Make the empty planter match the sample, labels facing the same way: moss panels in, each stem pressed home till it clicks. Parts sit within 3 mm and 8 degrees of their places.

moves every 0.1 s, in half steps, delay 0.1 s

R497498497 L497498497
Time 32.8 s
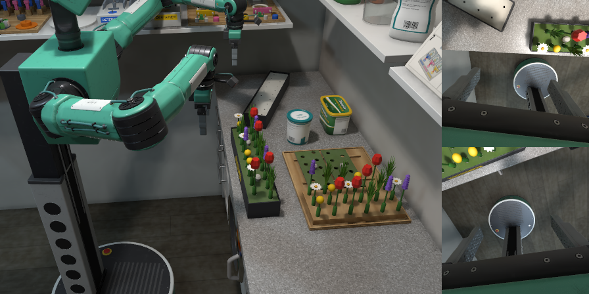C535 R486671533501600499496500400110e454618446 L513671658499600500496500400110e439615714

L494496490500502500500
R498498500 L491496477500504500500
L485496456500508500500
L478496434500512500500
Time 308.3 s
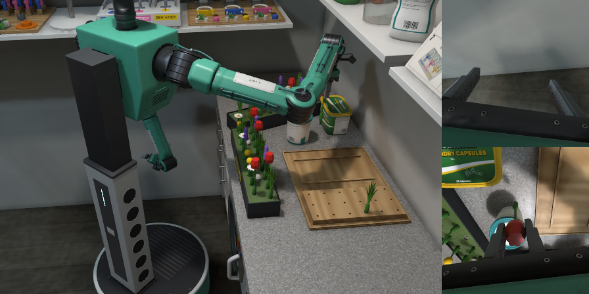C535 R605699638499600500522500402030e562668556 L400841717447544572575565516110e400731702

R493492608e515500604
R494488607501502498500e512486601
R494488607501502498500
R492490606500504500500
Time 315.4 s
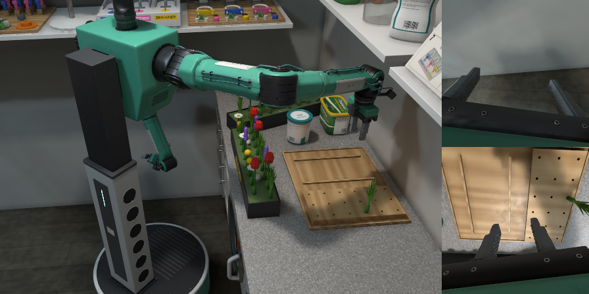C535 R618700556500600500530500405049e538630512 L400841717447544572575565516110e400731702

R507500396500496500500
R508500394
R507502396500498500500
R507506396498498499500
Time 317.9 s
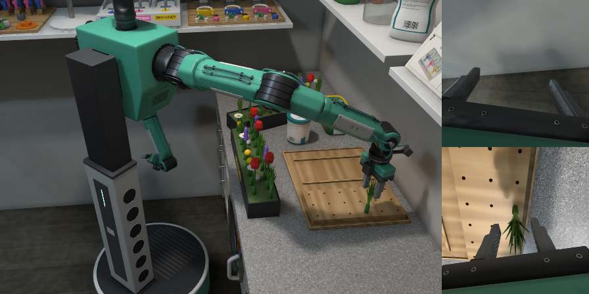C535 R621728515500600500534500406049e537632511 L400841717447544572575565516110e400731702

R498498501500500500460
R498498499500500500460
R498498499500500500490
R496496499501500498490
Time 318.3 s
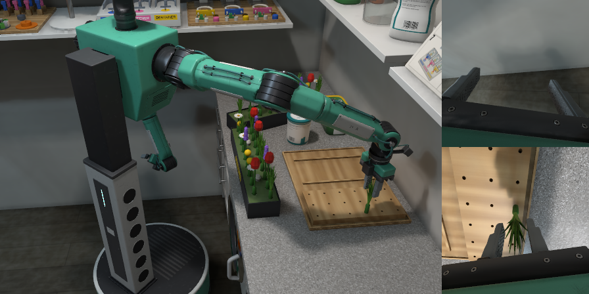C535 R621728515500600500534500406036e537633511 L400841717447544572575565516110e400731702

R496484499501500498490
R498468501
R495448509
R493436523500498500500
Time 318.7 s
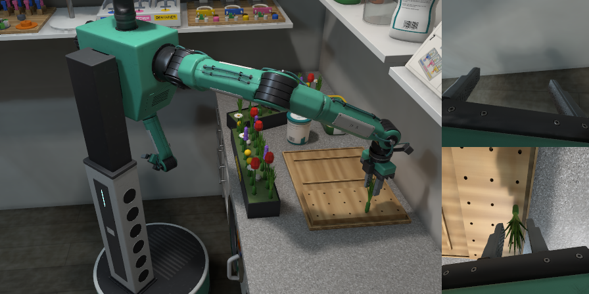C535 R621725515500600500534500406036e536631510 L400841717447544572575565516110e400731702

R489444553500494500500
R486460585500490500500
R484470599500490500500
R482474603500490500500
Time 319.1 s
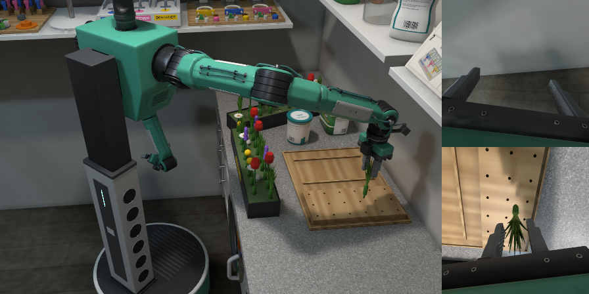C535 R620713526501600500537500407036e533627509 L400841717447544572575565516110e400731702

R481476601502490501500
R482474599502490501500
R483474601500490500500
R483474601500490500500
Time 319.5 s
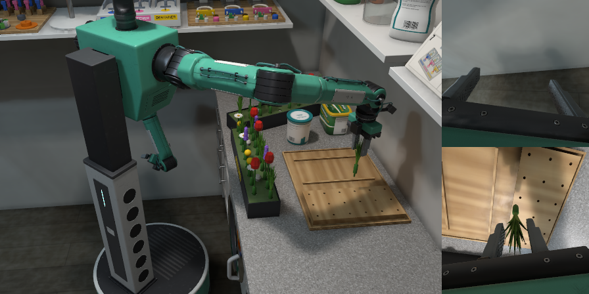C535 R616708549501600500545500410036e535628510 L400841717447544572575565516110e400731702

R483474601502490501500
R482474599502490501500
R481474601500490500500
R481474601500490500500
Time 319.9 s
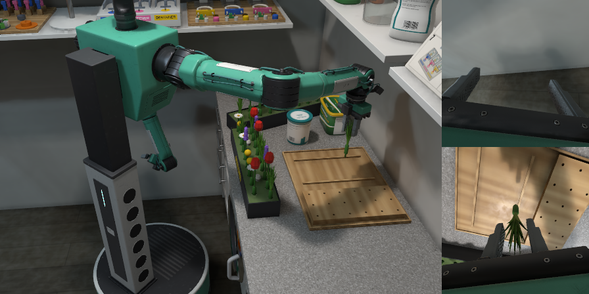C535 R613702571501600500551500414036e541634514 L400841717447544572575565516110e400731702

R483474601500490500500
R484474599500490500500
R481474601500490500500
R481476601500490500500
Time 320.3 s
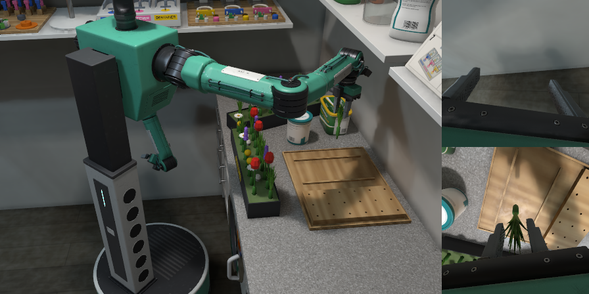C535 R610697594501600500558500418036e549645524 L400841717447544572575565516110e400731702

R479476602500490500500e541548574
R477478602500490500500e537544580
R473478600502488501500e534538583
R467486599500488500500
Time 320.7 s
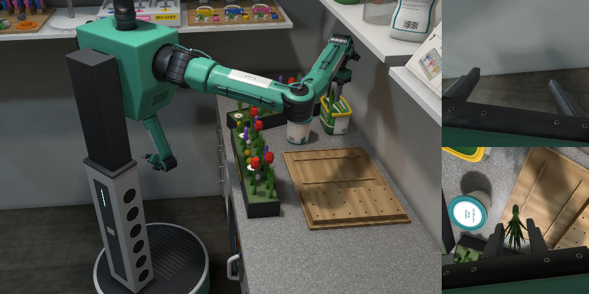C535 R607692614500600500563499422036e558656539 L400841717447544572575565515110e400731702

R461490597500490500500
R456494595500490500500
R450498594502490501500e517510572
R445504590502488501500e514502567
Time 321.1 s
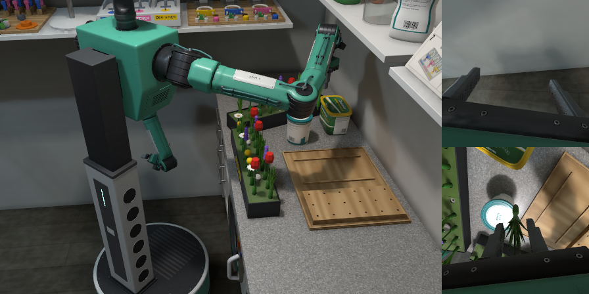C535 R599690638500600500570500429036e563663557 L400841717447544572575565516110e400731702

R439506587501488498500e512498566
R436512585501490498500e510500567
R433516580502490501500e506504564
R430522577502490501500
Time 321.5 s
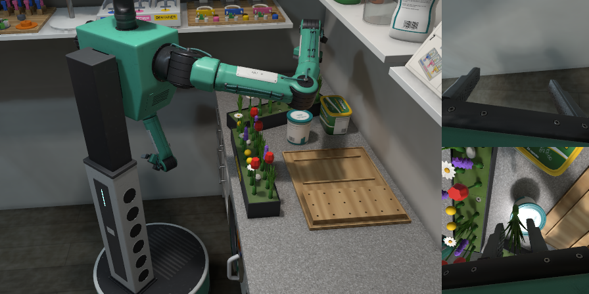C535 R586692658501600500576499435036e566663571 L400841717447544572575565516110e400731702

R431526572500490500500
R433534564500490500500
R451544546502492501500
R469552527
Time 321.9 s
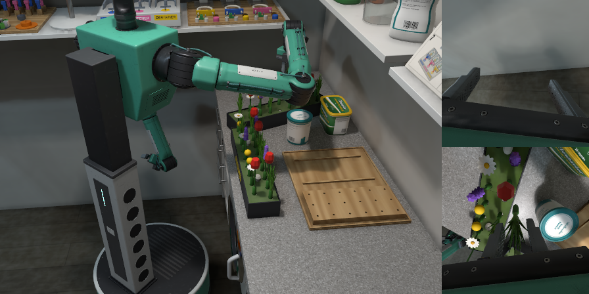C535 R573697673500600500580499440036e566667585 L400841717447544572575565516110e400731702

R485542510
R494526500
R496510499
hold
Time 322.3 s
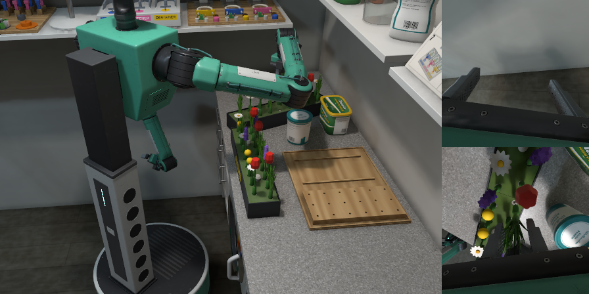C535 R568708678500600501582500442036e565671587 L400841717447544572575565516110e400731702

hold
R494508500
R491520502
R492524500
